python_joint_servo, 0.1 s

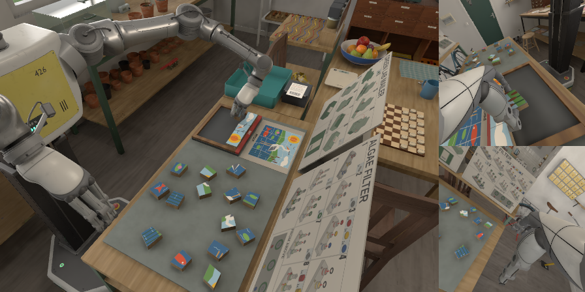R joints 73 66 -38 129 -108 101 -108, 487 -176 342, 0 0 -100, 100 0 0, 104, tips 9 -10 133, 25 112 135, 7 113 135, -11 113 131. L joints 57 79 -76 67 138 -84 -95, 501 557 76, -24 -1 -97, -2 100 -1, 27, tips 15 -20 123, 17 -78 123, 7 -49 68, -11 -46 60. Torso joints 773. Base. Camera 874 -339 835, -32 63 -70, 89 46 1
right.servo_j([1.269, 1.153, -0.666, 2.259, -1.877, 1.766, -1.885])
right.gripper.move(0.104)
right.move_thumb(0.009, -0.010, 0.133)
right.move_index(0.025, 0.112, 0.135)
right.move_middle(0.007, 0.113, 0.135)
right.move_ring(-0.011, 0.113, 0.131)
left.servo_j([0.988, 1.379, -1.329, 1.176, 2.403, -1.474, -1.649])
left.gripper.move(0.027)
left.move_thumb(0.015, -0.020, 0.123)
left.move_index(0.017, -0.078, 0.123)
left.move_middle(0.007, -0.049, 0.068)
left.move_ring(-0.011, -0.046, 0.060)
torso.move(0.773)
base.move(0.000, 0.000, 0.000)

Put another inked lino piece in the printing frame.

right.servo_j([1.269, 1.154, -0.665, 2.259, -1.875, 1.766, -1.885])
left.servo_j([0.992, 1.296, -1.310, 0.962, 2.337, -1.626, -1.783])
left.gripper.move(0.011)
left.move_thumb(0.015, -0.032, 0.120)
left.move_index(0.019, -0.068, 0.120)
left.move_middle(0.007, -0.048, 0.068)
